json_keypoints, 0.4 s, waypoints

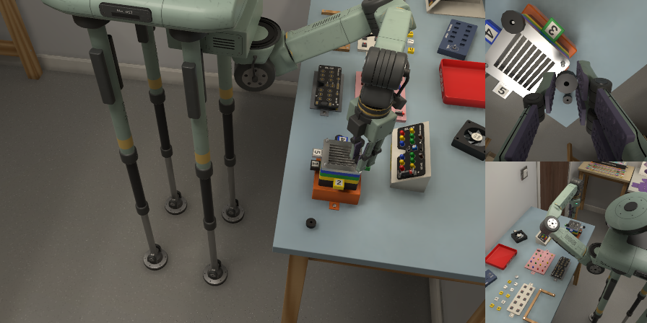R 525 -310 165, 0 0 -100, 72 -70 0, 22. Base. Camera 443 -1081 1025, -15 63 -77, 98 22 0
{"arm": {"points": [525.5, -310.0, 284.7, 510.3, -295.4, 164.8, 540.5, -324.6, 164.7]}, "base": [0.0, 0.0, 0.000]}

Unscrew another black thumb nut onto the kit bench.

{"arm": {"points": [516.2, -347.7, 283.0, 519.8, -329.5, 163.0, 514.2, -365.5, 163.0]}, "base": [0.0, -0.2, 0.000]}
